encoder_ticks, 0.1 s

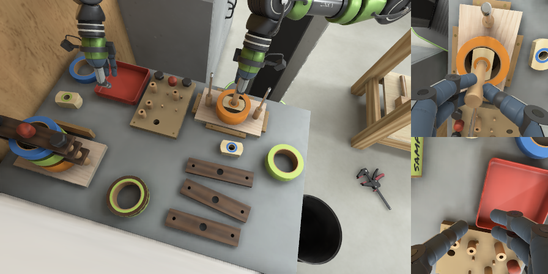R joints 17 15 78 33 -68 119, 598 -321 954, 3 -2 -100, -80 -61 -1, 27, tips 0 -23 146, 12 21 147, -12 21 147. L joints -38 -5 108 -29 -83 -121, 402 17 988, -7 -7 -99, 93 37 -9, 6, tips 0 10 144, 12 -11 146, -12 -13 146. Torso joints 813. Base. Camera 820 149 1521, -38 -20 -91, -58 82 6
2239,2214,2932,2427,1274,3404,27,0,-23,146,12,21,147,-12,21,147,1613,1986,3279,1721,1105,674,6,0,10,144,12,-11,146,-12,-13,146,813,0,0,2048

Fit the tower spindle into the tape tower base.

2239,2214,2931,2427,1274,3404,27,0,-23,146,12,21,147,-12,21,147,1608,2000,3252,1713,1099,675,0,0,-15,129,12,13,133,-12,12,132,813,0,0,2048
